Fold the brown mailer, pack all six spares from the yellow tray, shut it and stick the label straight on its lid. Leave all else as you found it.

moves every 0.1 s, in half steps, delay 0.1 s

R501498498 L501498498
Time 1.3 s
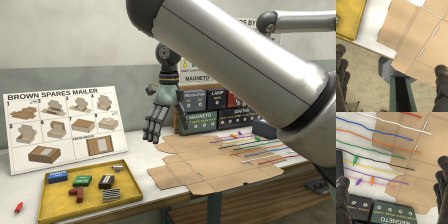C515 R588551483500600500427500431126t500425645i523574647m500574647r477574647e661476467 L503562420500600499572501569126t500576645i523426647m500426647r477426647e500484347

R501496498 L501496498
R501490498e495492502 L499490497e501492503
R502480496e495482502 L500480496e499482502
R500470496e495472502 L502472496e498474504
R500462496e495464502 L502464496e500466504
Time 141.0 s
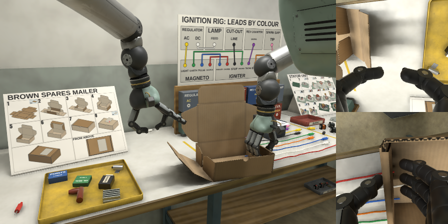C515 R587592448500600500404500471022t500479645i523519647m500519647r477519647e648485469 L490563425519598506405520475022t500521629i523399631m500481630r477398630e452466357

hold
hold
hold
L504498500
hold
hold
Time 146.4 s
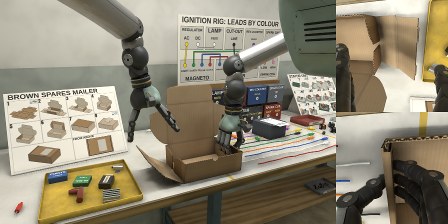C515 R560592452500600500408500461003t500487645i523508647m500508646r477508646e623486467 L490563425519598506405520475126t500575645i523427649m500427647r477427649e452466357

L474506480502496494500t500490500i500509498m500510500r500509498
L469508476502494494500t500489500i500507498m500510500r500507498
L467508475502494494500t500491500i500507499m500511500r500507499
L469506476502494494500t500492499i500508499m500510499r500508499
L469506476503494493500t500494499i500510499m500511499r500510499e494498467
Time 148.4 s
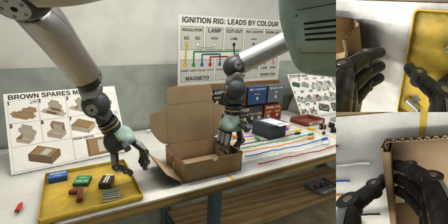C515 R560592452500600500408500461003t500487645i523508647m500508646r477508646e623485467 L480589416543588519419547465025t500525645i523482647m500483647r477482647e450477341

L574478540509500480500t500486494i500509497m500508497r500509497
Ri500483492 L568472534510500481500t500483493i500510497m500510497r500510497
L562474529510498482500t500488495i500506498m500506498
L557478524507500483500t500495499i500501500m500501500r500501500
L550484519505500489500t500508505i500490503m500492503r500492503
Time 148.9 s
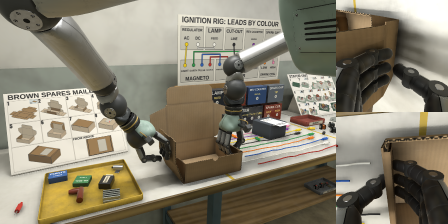C515 R560592452500600500408500461003t500487645i523508647m500508646r477508646e623485467 L498585426558578526429563468001t500510640i523492644m500491644r477491644e451481346

L543488516i500488504m500491503
L536494513501500498500i500488503r500493502
L530500511i500491502
L527506509498500506500i500491502
L521510507494500515500e505498530
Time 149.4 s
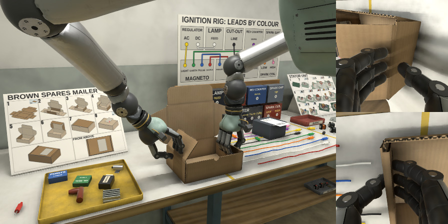C515 R560592453500600500408500461003t500486645i523507646m500507646r477507646e623485467 L507583430560575527431566469015t500518645i523485646m500485646r477485646e452483349

L517514505491500522500i500491503m500497501r500497501e506494537
Rm500488495 L514516504489500526500m500496501e508494543
L510512502491500522500i500502500m500496502r500497501
L504508500495500513500i500506498r500499500
Lm500498501
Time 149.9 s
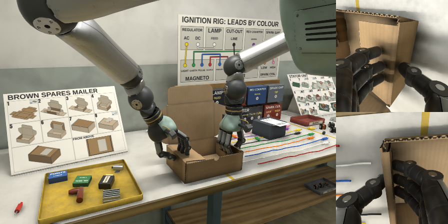C515 R560592453500600500408500461004t500486645i523507646m500507646r477507646e623485467 L510585432546586521421551465019t500518645i523477648m500482647r477482647e453481357

Li500504499m500500501r500501500
Li500503500
Lm500501500r500502500
Lm500502499
Li500503499
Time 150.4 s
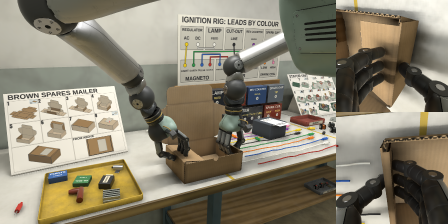C515 R560592452500600500408500461004t500486645i523507646m500507647r477507646e623485467 L510586432546586521421550465020t500518645i523481647m500481648r477482647e453481358

L502504496498500506500i500503499
L502508496494500515500i500504499m500501499r500502499
L503512497490500524500m500502499
L505514498487500529500
L507516499484500532500
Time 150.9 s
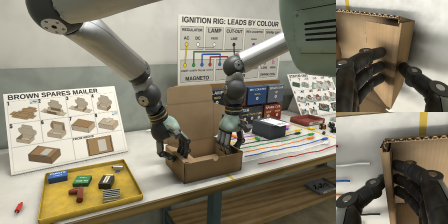C515 R560592452500600500408500461004t500486645i523507646m500507647r477507646e623485467 L510587432536592516416539463018t500519645i523483647m500483646r477483646e454481362

L507518499484498532500m500501500
L505520498486500533500
L503524497486500533500e542502579
L503528499487500531500m500501501e550502582
L504530500487500529500r500501501e556512578
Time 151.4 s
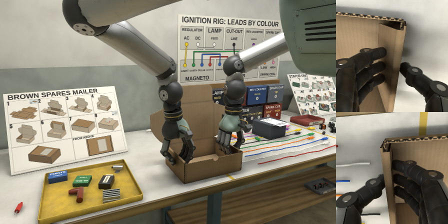C515 R560592452500600500408500461004t500486645i523507646m500507647r477507646e623485466 L511592432509600504409510460019t500520645i523483646m500483646r477483646e462480380

L504526500489500526500
Lt500498500
hold
Li500501500
Lt500496499m500501499
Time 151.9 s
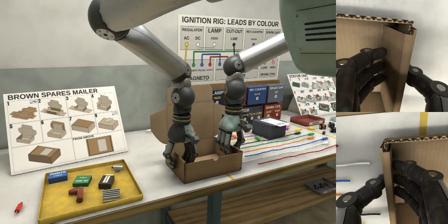C515 R560592452500600500408500461004t500486645i523507646m500507647r477507646e623485467 L512596432495600498409495460020t500520646i523484646m500483647r477483647e470482392

Lt500490497i500504499m500506498r500506498
L497502497502500496500t500481492i500509497m500511496r500511496
L495500496503500493500t500473486i500514494m500516494r500516493
L495500496506500492500t500473486i500514494
L497500497505500493500t500475487i500514495m500515494r500515494
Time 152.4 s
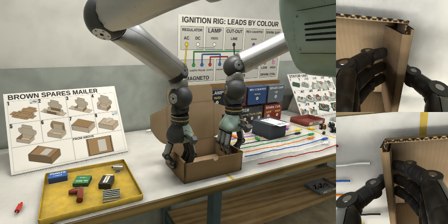C515 R560592452500600500408500461004t500486645i523507646m500507647r477507646e623485467 L511596432499600499409499459013t500516644i523486645m500486646r477486646e469482389

L501498498504500491500t500478489
L503498499504500491500m500510496r500510497
L500498500505500489500
L498498499505500489500
L499498497505500489500
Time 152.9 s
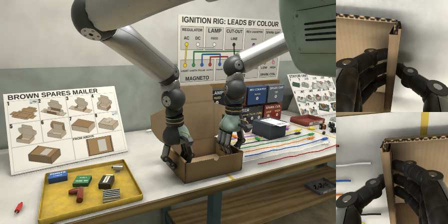C515 R560592453500600500408500461003t500486645i523507646m500507647r477507646e623485467 L510596431507600503409508459004t500511642i523490645m500490645r477490645e465483383

L499498497506500492500
L500498500506500492500i500510496m500511496r500511496
L501498498503500493500
hold
hold
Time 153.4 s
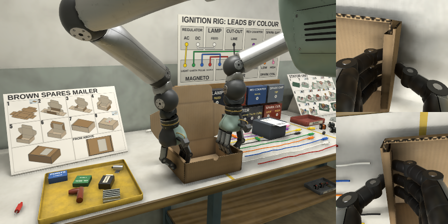C515 R560592452500600500408500461003t500486645i523507646m500507647r477507646e623485467 L510596431515599507410517460004t500511642i523490645m500490646r477489646e461483377

hold
L503500499497500507500
L503504499495500513500
L504506500493500517500t500482492i500511495r500512495
L504508500492500518500
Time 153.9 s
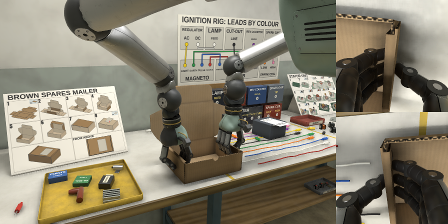C515 R560592452500600500408500461003t500486645i523507646m500507647r477507646e623485467 L510596431509599505409510460004t500511642i523490645m500490646r477490646e463483380

L504510500493500517500
L503512499494498515500
L503516499493498512500
L503518499493500510500
L501520498497500507500t500479489i500508497r500510496
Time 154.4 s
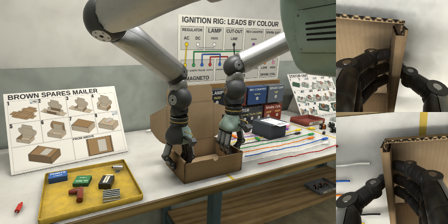C515 R560592452500600500408500461004t500486645i523507646m500507647r477507646e623486467 L510597431496600499409496459004t500512643i523491644m500491645r477490645e469483389

L501522498498500506500
L501522498498500506500
L501522498
L501522498497500503500
hold
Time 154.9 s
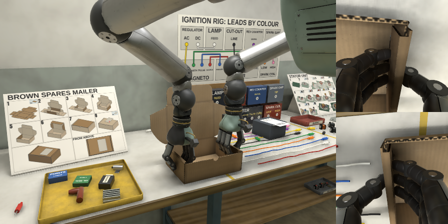C515 R560592452500600500408500461004t500486645i523507646m500507647r477507646e623486466 L510597431492600497409492460004t500512643i523491644m500491645r477491645e471484392

hold
Ri500483491m500487494 L500518496500498500500
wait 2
Rt500520491i500487494m500490496r500491496
Rt500507498i500495499m500497499r500497499
Rt500499500i500501500m500501500r500501500
hold
Rt500499499i500501499
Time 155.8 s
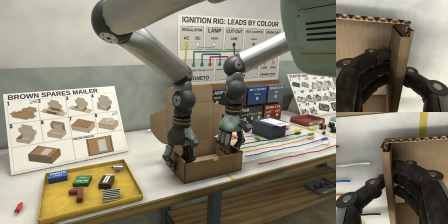C515 R560592452500600500408500461007t500485645i523509647m500509647r477509647e623486467 L510598432491600497409491460004t500512643i523491644m500491645r477491645e472484393

Rm500501499r500501499
Rt500498500i500502500m500503500r500503500
Rt500493500i500509500m500509500r500510500
Rt500488500i500514500m500513500r500513500
Rt500488500i500514500m500514500r500513500
Rt500488500i500513500m500513500r500512500
